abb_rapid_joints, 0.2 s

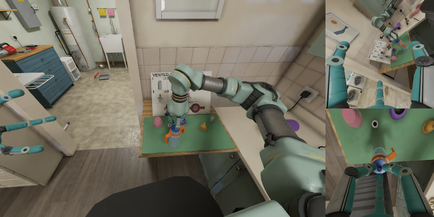R joints 84 40 -74 115 -136 128 -17, 446 -173 174, 1 0 -100, -70 -71 -1, 18, tips 0 -17 146, 14 8 146, -16 9 146. L joints 49 88 -47 114 -23 61 147, 402 265 357, 23 -97 -7, -91 -19 -37, 142, tips 0 82 147, 71 -41 147, -71 -41 147. Torso joints 405. Base. Camera 107 -19 593, 73 -19 -66, -25 -97 0
T_ROB_R: MoveAbsJ [84.0,39.9,-74.5,115.1,-135.5,127.6,-16.6], vmax, fine, tool0;
T_ROB_R: g_MoveTo 17.9;
T_ROB_R: Set_thumb [0.0,-17.1,146.0];
T_ROB_R: Set_index [13.6,7.6,146.3];
T_ROB_R: Set_middle [-15.7,9.1,145.9];
T_ROB_L: MoveAbsJ [48.6,88.4,-47.4,113.5,-23.1,60.8,146.9], vmax, fine, tool0;
T_ROB_L: g_MoveTo 142.1;
T_ROB_L: Set_thumb [0.0,82.0,146.6];
T_ROB_L: Set_index [71.1,-41.1,146.5];
T_ROB_L: Set_middle [-71.1,-41.0,146.5];
Set_torso [405.3];
Set_base [0.0,0.0,0.0];

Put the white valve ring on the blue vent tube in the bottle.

T_ROB_R: MoveAbsJ [82.6,40.2,-71.2,110.6,-138.9,125.8,-15.4], vmax, fine, tool0;
T_ROB_R: g_MoveTo 37.8;
T_ROB_R: Set_thumb [0.0,-26.4,146.3];
T_ROB_R: Set_index [23.8,13.5,146.7];
T_ROB_R: Set_middle [-22.7,13.1,145.9];
T_ROB_L: MoveAbsJ [48.4,88.4,-47.6,113.5,-23.0,60.8,146.6], vmax, fine, tool0;
Set_torso [407.1];
